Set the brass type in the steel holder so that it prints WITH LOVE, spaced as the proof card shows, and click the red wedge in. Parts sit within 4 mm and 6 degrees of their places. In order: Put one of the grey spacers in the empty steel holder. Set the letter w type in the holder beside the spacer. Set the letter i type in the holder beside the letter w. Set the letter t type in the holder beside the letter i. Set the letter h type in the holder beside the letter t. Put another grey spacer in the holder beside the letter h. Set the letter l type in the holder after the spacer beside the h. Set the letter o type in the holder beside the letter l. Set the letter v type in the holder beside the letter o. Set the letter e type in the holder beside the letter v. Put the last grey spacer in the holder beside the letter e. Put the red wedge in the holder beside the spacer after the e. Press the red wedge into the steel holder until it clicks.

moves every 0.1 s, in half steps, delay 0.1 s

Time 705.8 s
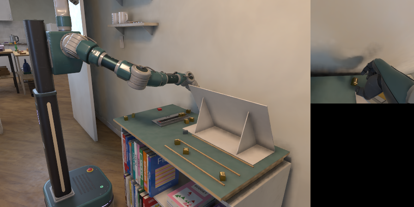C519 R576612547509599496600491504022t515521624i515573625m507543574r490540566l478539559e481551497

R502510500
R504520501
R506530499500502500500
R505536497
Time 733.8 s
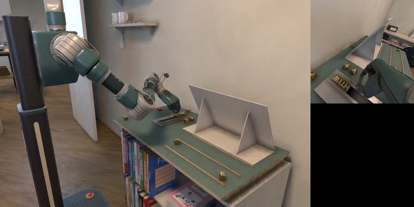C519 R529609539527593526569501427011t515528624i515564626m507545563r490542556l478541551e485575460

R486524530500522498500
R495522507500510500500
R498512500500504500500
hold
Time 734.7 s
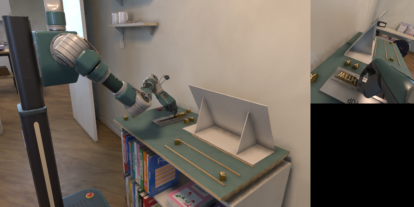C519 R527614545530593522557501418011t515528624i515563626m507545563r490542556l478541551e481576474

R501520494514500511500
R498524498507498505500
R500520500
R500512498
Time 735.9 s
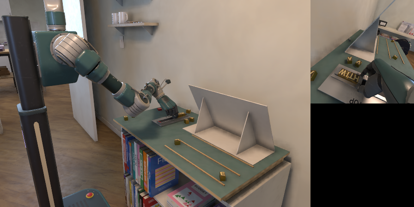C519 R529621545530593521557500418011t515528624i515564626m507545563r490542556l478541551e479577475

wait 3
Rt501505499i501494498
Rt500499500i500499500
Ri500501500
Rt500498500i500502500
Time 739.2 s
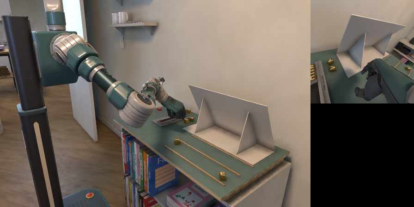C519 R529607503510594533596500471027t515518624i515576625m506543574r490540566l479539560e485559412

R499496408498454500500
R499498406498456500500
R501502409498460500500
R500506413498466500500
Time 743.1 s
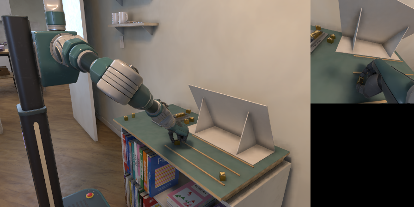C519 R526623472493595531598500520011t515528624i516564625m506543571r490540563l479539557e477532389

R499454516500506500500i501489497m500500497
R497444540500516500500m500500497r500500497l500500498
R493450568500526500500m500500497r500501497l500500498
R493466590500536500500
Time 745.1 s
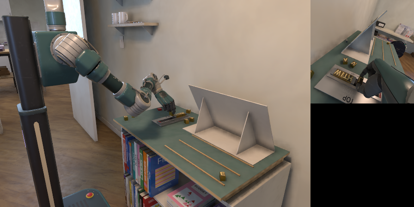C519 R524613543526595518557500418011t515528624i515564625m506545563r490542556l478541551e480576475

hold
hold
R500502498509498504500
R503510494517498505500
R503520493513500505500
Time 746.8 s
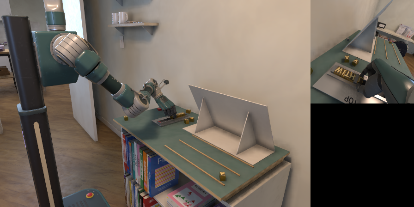C519 R526620543529594518557498418011t516528624i515564625m506545563r490542556l478541551e478578475

hold
hold
Rt501506499i501495499
Rt501500500i500499500
Rt500499500i500501500
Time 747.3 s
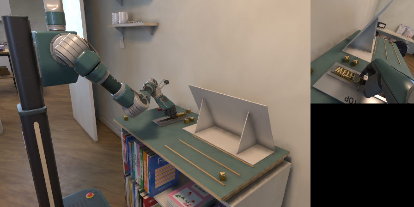C519 R526620543529594518557498418011t516528624i515564626m506545563r490542556l478541551e478578475

Rt500498500i500501500
Rt500497500i500501499
Rt500496500i500502499
Rt500489501i500509500m500499504r500498502l500499501
Rt499487500i500509500m500498507r500498506l501498505
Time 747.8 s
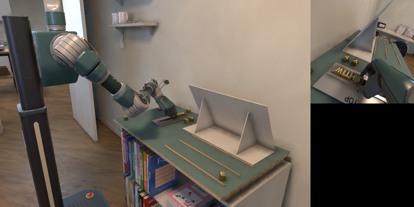C519 R526621543529594518557498418014t516527624i515567625m506545563r490542556l478541551e478578475

Rt499493500m500498507r500499506
Rt500499500m500500506
Rt500502500m500501504r500500502l500500502
Rm500501503r500500502l500500502
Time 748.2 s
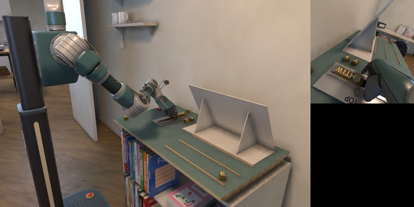C519 R526621543529594518557498418028t515516624i515575625m506542571r490540562l479539556e478578475

Rr500500502
Rr500500502l500500502
R498496500r500500502
hold
R498488502e508492501
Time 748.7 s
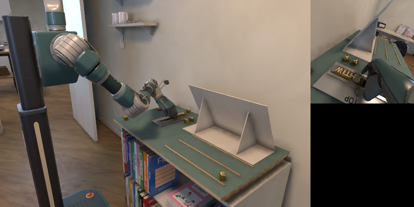C519 R526621543529594518557498418027t515518624i515576625m506543574r490540565l478539559e478578475

R498472502
R486456501498492502500
R465450500495476505500
R451456501495460507500
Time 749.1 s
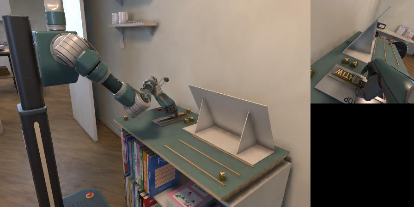C519 R525615543528594518559498419027t515518624i515576625m506543574r490540566l478539559e480577474

R441472501492448509500e516496456
R438486505488440508500e518494457
R440490505486438508500e518492459
R442492504487438506500e517490462
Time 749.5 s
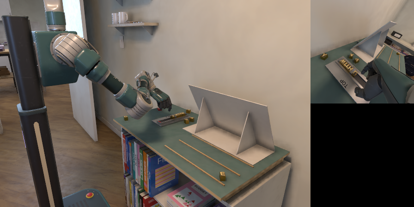C519 R513609544516597520584498446027t515518624i515576625m506543574r490540566l478539559e483576466

R446494504487438506500e517486464
R448496505487438504500e518484469
R448496507486438501500e520480471
R448496507486436501500
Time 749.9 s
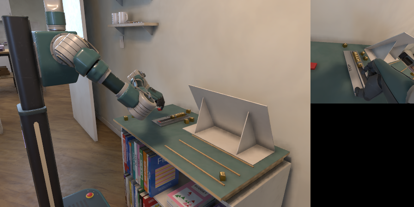C519 R501608544504599515599498489027t515518624i515576625m506543574r490540566l478539559e487573458

R450496505486436499500
R450498505486438497500
R450498505487438495500
R450498505487436494500e519476485
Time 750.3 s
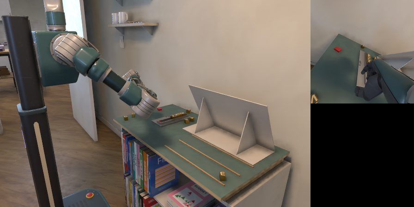C519 R491607545500600505593498536027t515518624i515576625m506543574r490540566l478539559e490569454

R448498505487436492500e519474487
R448498505489438492500e516476491
R446498504490438490500e516478493
R447500502492438490500e513480494
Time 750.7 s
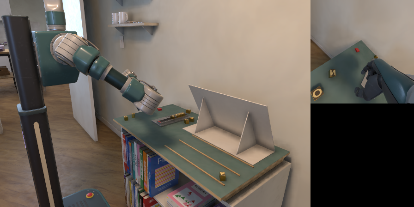C519 R480607546506600497566499575027t515518624i515576625m506543574r490540566l478539559e494565452

R447500502494438489500e513480494
R443500502494438487500e513480498
R440500503496436487500
R436502502496438487500
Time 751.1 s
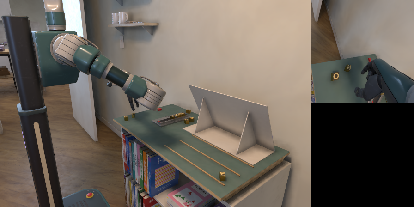C519 R470607546517598496526499597027t515518624i515576625m506543574r490540566l478539559e497560451

R436502502498438487500
R435504502500442488500
R436510502502448488500
R449516503501458492500e504492513
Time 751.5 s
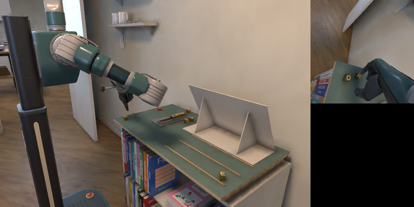C519 R457607547526596505480500598027t515518624i515576625m506543574r490540566l478539559e498558454

R475522503501472494500e505490505
R495520503502484498500
hold
R498502500500500500500
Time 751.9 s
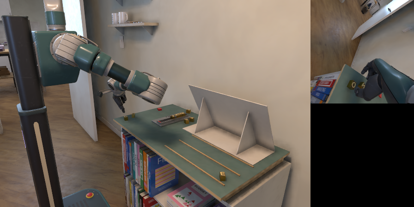C519 R450611548529595513458500591027t515518624i515576625m506543574r490540566l478539559e499556455

hold
hold
hold
R502510498
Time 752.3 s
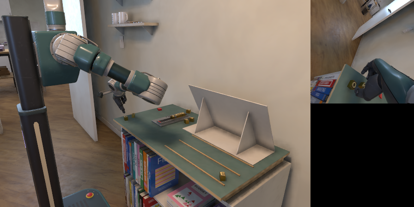C519 R450612548529595513458500591027t515518624i515576625m506543574r490540566l478539559e499557455

R509522498
R513538498500498500500
R516546499
R514542501
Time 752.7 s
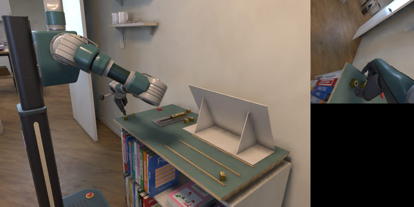C519 R452616547529595513458500591027t515518624i515576625m506543574r490540566l478539559e498558453

R508530503
R502514502
R498504502
hold
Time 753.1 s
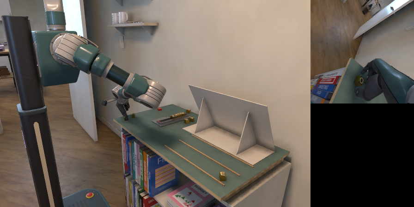C519 R455623548528595513457500590027t515518624i515576625m506543574r490540566l478539559e497560452

hold
R498500500
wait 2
Rt500505500i500496500
hold
Ri500496500
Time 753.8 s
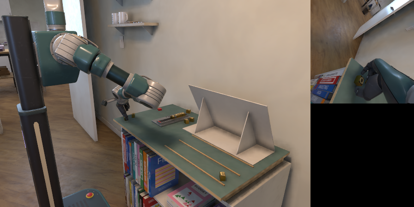C519 R454623548528595514457500590024t515520624i515574625m506543574r490540566l478539559e497560452

Rt500503500i500496500
Rt500503500
Rt500503500i500496500
Rt500504500i500496500
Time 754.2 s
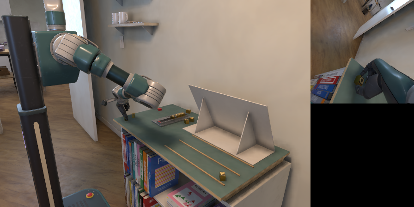C519 R455623548528595514457500590017t515524624i515569625m506543574r490540566l478539559e497560452

hold
Rt500504500i500496500
Rt500504500i500496500
Rt500499500i500498500
Rt500503499i500497499
Rt500508498i501493498m500500498r500500497l501500498
Rt500512497i501490497m500500497
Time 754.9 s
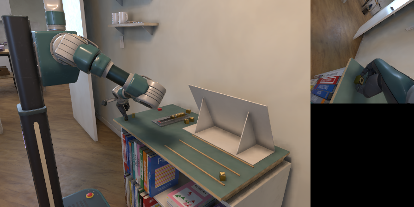C519 R454623548528595514457500590013t515527624i515565625m506543574r490540566l478539559e497560452

R498490500m500500497r500500497l501500497
R498474502t501511497i501490497m500500497r500500497
R512458500m500500497r500500497l500500498
R535444496500498500500m500500497r500500497l500500498
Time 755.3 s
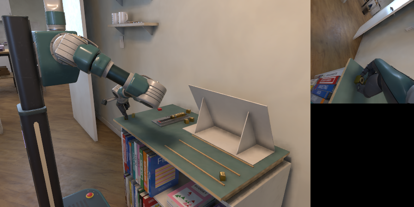C519 R455621548528595514457500590010t515529624i515564625m507544570r490540562l479539556e497559452

R564446494500496500500m500500497r500500497l500501498
R589460492500494500500e531422465
R605476491498492500500m500500497r500501497l500501498
R610484490498490500500
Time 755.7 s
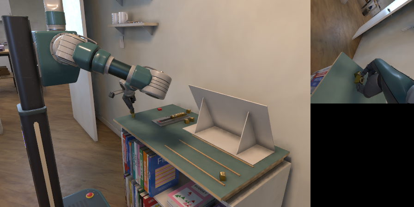C519 R467611546528595514455500589010t515529624i515564625m507544567r491540559l479540554e503546447

R610488488500490500500
R610490488500492500500m500501498r499501499l500501499
R612492490500492500500
R612494490500492500500
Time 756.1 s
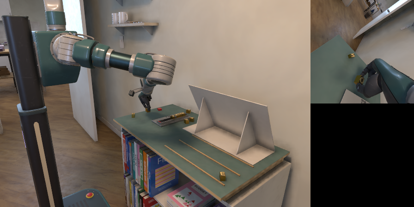C519 R492609544527595516449500586010t515529624i515564625m507544564r490541557l479541552e506532441

R606498489500492500500r500502499
R596506489500494498500
R569516492500494498500
R533524496
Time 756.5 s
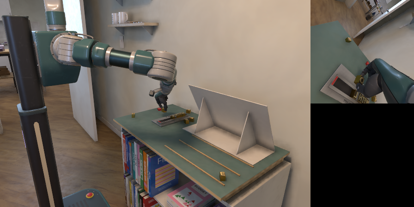C519 R515609542526595517445500583011t515529624i515564625m507545563r490543556l478542551e506530440

R508522499
hold
R498500502
hold
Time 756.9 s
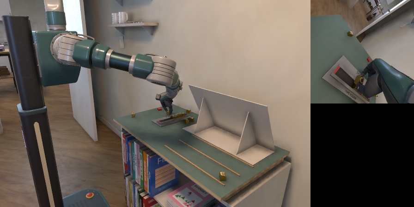C519 R520613541526595518443500582011t515529624i515564625m507545563r490543556l478542551e506534441

hold
hold
R498506491494498497500
R499514486487496492500
R498520491489498492500
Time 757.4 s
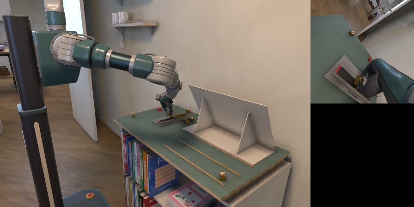C519 R520614540528595515442503582011t515529624i515564625m507545563r490543556l478542551e506534441

R496524499493500495500
R496522501
R495512503500500500500
R499506504506500503500
